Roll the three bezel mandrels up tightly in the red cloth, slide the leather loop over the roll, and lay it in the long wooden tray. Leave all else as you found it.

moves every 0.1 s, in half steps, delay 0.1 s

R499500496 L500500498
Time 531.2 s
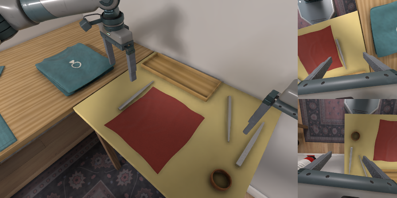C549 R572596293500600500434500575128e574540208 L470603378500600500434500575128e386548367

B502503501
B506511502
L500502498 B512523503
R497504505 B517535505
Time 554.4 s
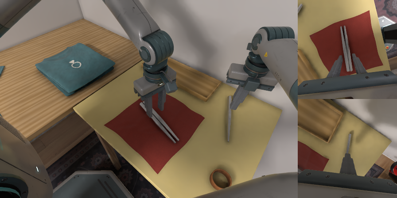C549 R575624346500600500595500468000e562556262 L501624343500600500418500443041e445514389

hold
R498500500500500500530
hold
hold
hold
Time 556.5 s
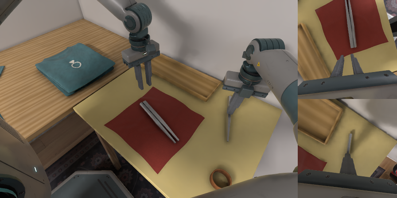C549 R575632347500600500594500467000e562559263 L491620375505600493418500443028e420516410

R497522496 L476490581493500495500
R497508496 L486494548
R497490496 L494498522500500500497
R497468496
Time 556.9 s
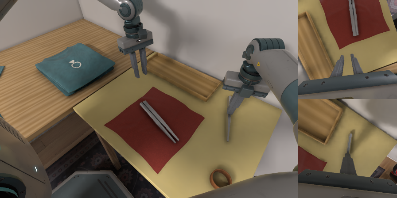C549 R574631347500600500594500467000e562559263 L487618389508599488418500443025e406520418

R497450496
R498454498
hold
hold
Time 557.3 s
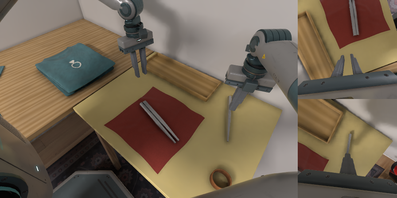C549 R574625346500600500594500467000e562556262 L487618389508599489418500443025e406520418

hold
hold
hold
hold
hold
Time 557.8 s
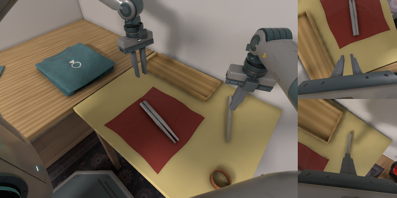C549 R574625347500600500594500467000e562556262 L487618389507599489418500443025e406520418

R499500496
hold
hold
hold
R498502500500500500530
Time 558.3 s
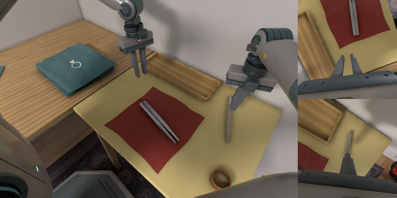C549 R575624346500600500594500467000e562556262 L487618389507599489418500443025e406520418

hold
hold
R498500498
R498504498
R498522498
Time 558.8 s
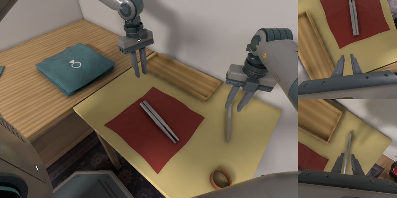C549 R575625346500600500594500467030e562556262 L487618389507599489418500443025e406520418

R498544498
R498556498
R500552498
R500534500
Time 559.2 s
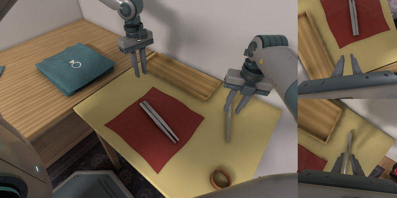C549 R574630346500600500594500467030e562559262 L487618389507599489418500443025e406520418

hold
hold
hold
R498500498500500500470
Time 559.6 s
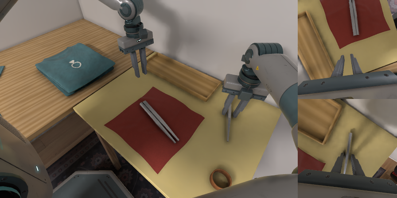C549 R575635346500600500594500467030e562561262 L487618389507599489418500443025e406520418

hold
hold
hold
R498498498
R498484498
